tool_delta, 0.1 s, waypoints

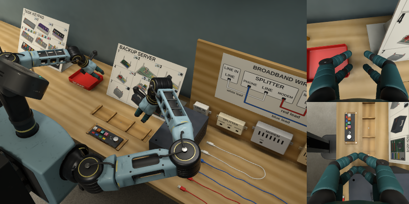R -49 862 826, -34 92 20, 54 2 84, 0, tips 19 -6 130, 19 7 131, -19 6 130, -19 -7 130. L -315 964 1253, 35 85 40, 76 -1 -65, 26, tips 19 21 131, 19 -21 131, -19 -21 131, -19 21 131. Base. Camera 1872, 0 69 73, 100 0 0

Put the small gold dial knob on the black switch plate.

R500500500500500500500t500503499i500496498m500497499r500504499 L543445525511503483501i500500500m500500500r500500500 B500501500
